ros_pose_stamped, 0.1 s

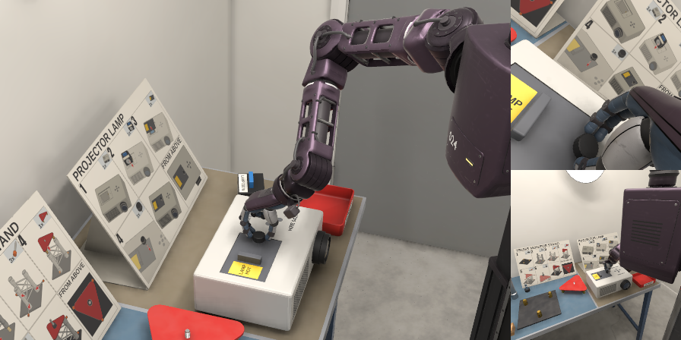R 376 -283 928, 0 -1 -100, 82 -57 0, 25, tips 12 20 105, 20 57 106, 5 57 105, -9 34 56, -18 33 50. Base. Camera 641 911 1926, -17 -81 -57, -98 19 2
pose: {position: {x: 0.3764, y: -0.2826, z: 0.9283}, orientation: {x: 0.886, y: 0.464, z: -0.002, w: 0.003}}
gripper: {position: 0.0247}
thumb: {thumb_x: 0.0124, thumb_y: 0.0198, thumb_z: 0.1046}
index: {index_x: 0.0203, index_y: 0.0571, index_z: 0.1056}
middle: {middle_x: 0.0052, middle_y: 0.0571, middle_z: 0.1054}
ring: {ring_x: -0.0087, ring_y: 0.0335, ring_z: 0.0557}
little: {little_x: -0.0182, little_y: 0.0329, little_z: 0.0500}
base: {forward: 0.0000, left: 0.0000, turn_left: 0.000}

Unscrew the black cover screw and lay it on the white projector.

pose: {position: {x: 0.3763, y: -0.2821, z: 0.9233}, orientation: {x: 0.886, y: 0.464, z: -0.002, w: 0.003}}
gripper: {position: 0.0204}
thumb: {thumb_x: 0.0124, thumb_y: 0.0210, thumb_z: 0.1044}
index: {index_x: 0.0203, index_y: 0.0540, index_z: 0.1055}
middle: {middle_x: 0.0052, middle_y: 0.0554, middle_z: 0.1053}
ring: {ring_x: -0.0087, ring_y: 0.0336, ring_z: 0.0558}
little: {little_x: -0.0176, little_y: 0.0328, little_z: 0.0494}
